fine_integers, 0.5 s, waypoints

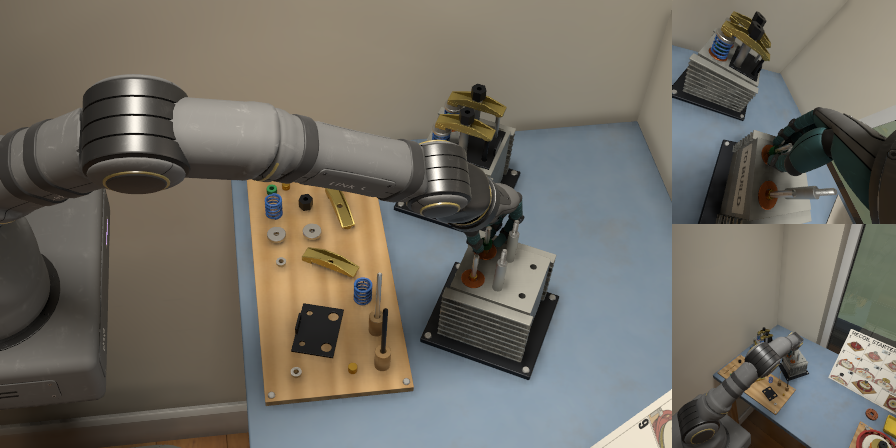R 626 30 112, 0 0 -100, 87 49 0, 13, tips 12 27 105, 20 52 105, 5 52 106. Base. Camera 355 -720 1071, 8 64 -77, 99 -12 0
62624,3050,11225,15803,27145,51,1300,1242,2656,10462,1975,5210,10526,478,5223,10564,0,0,0

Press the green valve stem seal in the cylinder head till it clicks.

62652,3193,12359,15970,27425,-965,1402,1240,2568,10463,1974,5272,10603,578,5268,10566,10,36,6
